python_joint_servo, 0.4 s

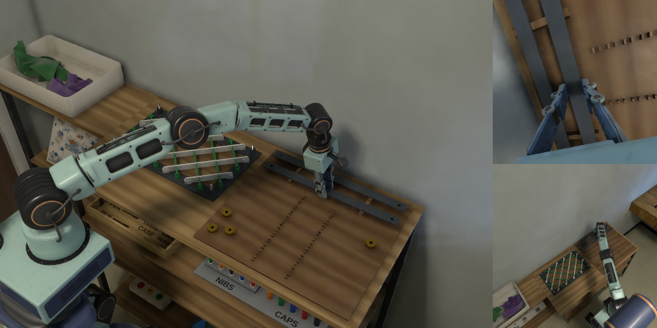R joints 26 74 -23 34 24 62 -129, 667 -407 38, 17 -11 -98, -98 0 -17, 29. Torso joints 333. Base. Camera -388 -826 1147, 61 41 -67, 55 -83 0
arm.servo_j([0.457, 1.289, -0.393, 0.601, 0.417, 1.089, -2.254])
arm.gripper.move(0.029)
torso.move(0.333)
base.move(0.000, 0.000, 0.000)

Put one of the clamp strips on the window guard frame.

arm.servo_j([0.455, 1.265, -0.392, 0.613, 0.413, 1.100, -2.255])
arm.gripper.move(0.000)
